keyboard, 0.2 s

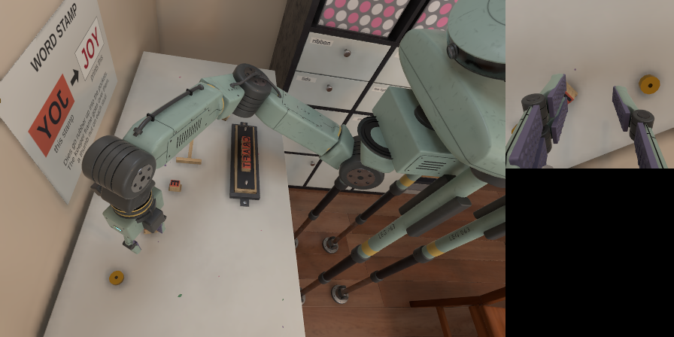R -119 578 219, 0 100 0, -47 0 -88, 48. Base. Camera 658, 15 80 58, 98 -18 0

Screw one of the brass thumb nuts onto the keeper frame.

> a29 f4 s39 q6
